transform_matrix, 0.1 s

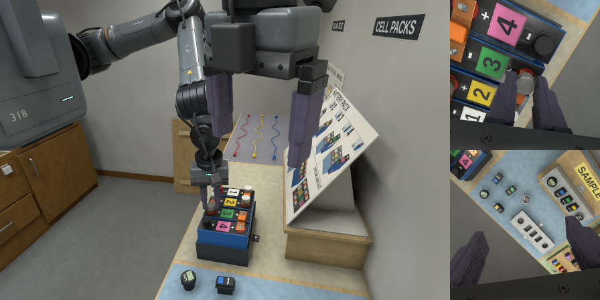R 603 -218 453, 2 6 -100, 85 -53 -2, 94. L 469 43 131, -1 0 -100, -97 -24 1, 23. Base. Camera 621 -468 563, -19 87 -45, 98 20 -2
right matrix: 0.526 0.850 0.018 0.603 0.848 -0.526 0.059 -0.218 0.060 -0.015 -0.998 0.453; gripper: 0.094
left matrix: 0.239 -0.971 -0.006 0.469 -0.971 -0.239 -0.004 0.043 0.002 0.006 -1.000 0.131; gripper: 0.023
base: 0.000 0.000 0.000

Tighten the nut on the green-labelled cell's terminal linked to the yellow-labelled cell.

right matrix: 0.526 0.850 0.019 0.604 0.848 -0.526 0.059 -0.217 0.060 -0.015 -0.998 0.453
left matrix: -0.287 -0.958 0.000 0.470 -0.958 0.287 -0.006 0.044 0.006 -0.001 -1.000 0.131; gripper: 0.012
